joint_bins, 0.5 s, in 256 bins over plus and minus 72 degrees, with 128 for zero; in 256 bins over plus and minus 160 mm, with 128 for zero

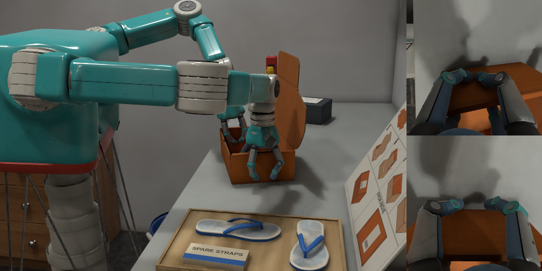R joints 87 33 -82 80 89 -79 -74, 516 -97 30, -1 -1 -100, -74 67 0, 60, tips 0 -30 123, 28 0 123, 0 43 123, -41 0 123. L joints 104 46 -107 108 83 -57 -50, 479 143 42, 21 0 -98, 68 72 15, 10, tips 0 11 123, 12 0 122, 0 -12 123, -12 0 122. Torso joints 309. Base. Camera 354 -1105 447, 2 96 -30, 100 -3 -4

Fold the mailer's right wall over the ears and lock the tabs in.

128 128 128 128 128 128 128 114 128 126 128 129 128 128 128 118 128 135 128 128 128 128 128 128 128 128 128 0 128 128 128 128 128 128 128 128 128 128 128 128 128 128 128 128
